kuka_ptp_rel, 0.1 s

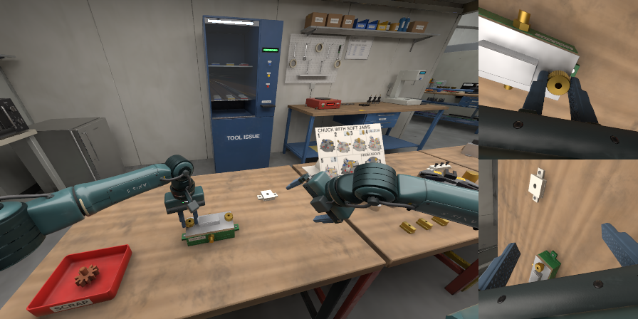R joints 72 84 -70 136 -117 62 114, 434 -285 170, 63 14 -77, -62 -51 -60, 110. L joints 84 18 -89 76 -95 89 -114, 523 65 73, -1 0 -100, -15 99 1, 28. Torso joints 349. Base. Camera 118 -19 506, 87 -19 -46, -21 -98 0

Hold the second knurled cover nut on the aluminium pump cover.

R: PTP_REL {A1 0.02, A2 -0.01, A3 0.01, A4 0.05, A5 -0.02, A6 0.05, A7 0.04}
L: PTP_REL {A1 0.15, A2 0.37, A3 -0.27, A4 0.76, A5 0.00, A6 -0.40, A7 -11.78}
L: GRIP(0.3)
